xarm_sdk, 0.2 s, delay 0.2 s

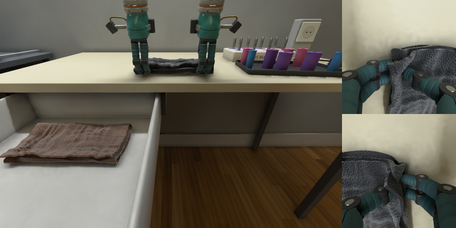R 658 -98 820, 22 -1 -98, -98 -1 -22, 2, tips 0 -8 138, 12 11 142, -12 11 142. L 662 83 821, 22 -2 -98, 98 0 22, 13, tips 0 13 141, 12 -16 144, -12 -16 144. Base. Head 0 30. Camera 185 0 927, 87 0 -50, 0 -100 0
right.set_servo_cartesian([658.4, -97.7, 820.4, -167.3, -0.5, -89.7])
right.set_gripper_position(15)
right.move_thumb(0.0, -8.2, 138.3)
right.move_index(11.5, 11.4, 142.2)
right.move_middle(-11.5, 10.9, 141.9)
left.set_servo_cartesian([661.9, 82.7, 820.7, 167.3, 0.9, 89.5])
left.set_gripper_position(85)
left.move_thumb(0.0, 13.3, 140.8)
left.move_index(11.5, -16.3, 143.8)
left.move_middle(-11.5, -16.3, 143.7)
base.move(0.0, 0.0, 0.0)
head.move(0.0, 29.9)

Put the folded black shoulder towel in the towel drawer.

right.set_servo_cartesian([659.4, -98.5, 816.5, -167.2, -0.5, -89.8])
right.set_gripper_position(50)
right.move_thumb(0.0, -13.1, 143.0)
right.move_index(11.5, 12.7, 144.9)
right.move_middle(-11.5, 12.7, 145.3)
left.set_servo_cartesian([662.1, 82.6, 819.8, 167.2, 0.9, 89.5])
left.set_gripper_position(369)
left.move_thumb(0.0, 38.9, 146.5)
left.move_index(11.5, -30.1, 147.3)
left.move_middle(-11.5, -30.1, 147.3)
base.move(0.0, 0.3, 0.0)
head.move(0.1, 29.8)
